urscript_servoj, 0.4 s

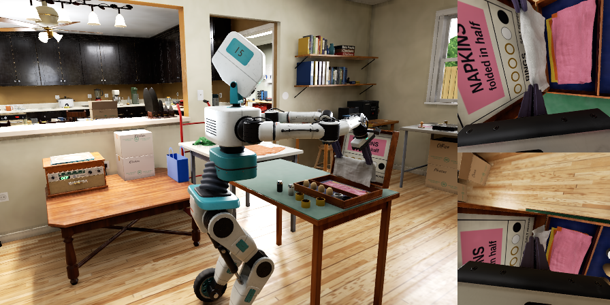R joints 89 28 -85 58 78 -66 -70, 724 -211 174, 47 10 -88, -86 -17 -48, 2. L joints 91 -11 -87 36 -117 78 -29, 687 -25 175, 47 9 -88, -86 -17 -48, 2. Torso joints 282. Base. Camera -496 -1417 578, 34 92 -21, 94 -35 -2
servoj([1.5582, 0.4860, -1.4876, 1.0101, 1.3560, -1.1591, -1.2161]) # right
rq_move(251) # right
servoj([1.5826, -0.2005, -1.5217, 0.6364, -2.0369, 1.3577, -0.4978]) # left
rq_move(251) # left
set_torso([0.282])
set_base([0.000, 0.000, 0.0000])

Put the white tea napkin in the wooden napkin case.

servoj([1.5447, 0.4708, -1.5212, 0.9824, 1.3666, -1.1148, -1.2212]) # right
rq_move(249) # right
servoj([1.5545, -0.2131, -1.5338, 0.6023, -2.0475, 1.3222, -0.5058]) # left
rq_move(249) # left
set_torso([0.283])
